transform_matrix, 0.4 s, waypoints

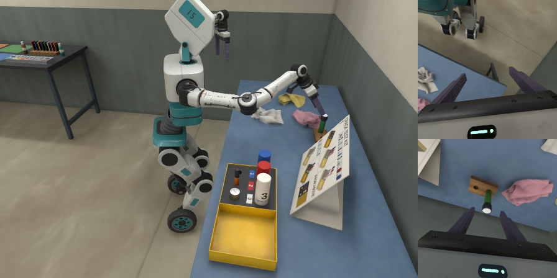R 726 -306 169, 56 -4 -83, 7 100 0, 75. L 314 343 258, 0 0 -100, -31 95 0, 128. Base. Camera 13 -1537 888, 9 82 -57, 99 -12 -1
right matrix: -0.828 0.067 0.557 0.726 0.054 0.998 -0.039 -0.306 -0.558 -0.002 -0.830 0.169; gripper: 0.075
left matrix: -0.950 -0.312 0.002 0.314 -0.312 0.950 0.000 0.343 -0.002 -0.001 -1.000 0.258; gripper: 0.128
base: 0.000 0.000 0.000

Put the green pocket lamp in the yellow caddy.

right matrix: -0.828 0.067 0.557 0.729 0.054 0.998 -0.039 -0.307 -0.559 -0.002 -0.829 0.163; gripper: 0.071
